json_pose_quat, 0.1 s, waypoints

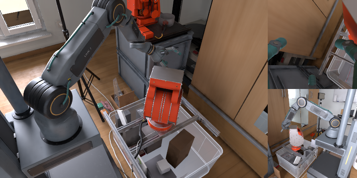R 744 159 690, 74 -36 -58, -60 5 -80, 107, tips 0 -63 146, 50 29 148, -55 31 147. Camera 81 -551 1386, 36 63 -69, 87 -50 0
{"arm": {"position": [0.744, 0.159, 0.690], "rotation": [0.201, -0.550, 0.697, -0.414], "gripper": 0.107, "thumb": [0.000, -0.063, 0.146], "index": [0.050, 0.029, 0.148], "middle": [-0.055, 0.031, 0.147]}}

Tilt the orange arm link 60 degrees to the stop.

{"arm": {"position": [0.707, 0.119, 0.721], "rotation": [0.212, -0.529, 0.716, -0.404], "gripper": 0.111, "index": [0.057, 0.032, 0.146], "middle": [-0.056, 0.031, 0.147]}}
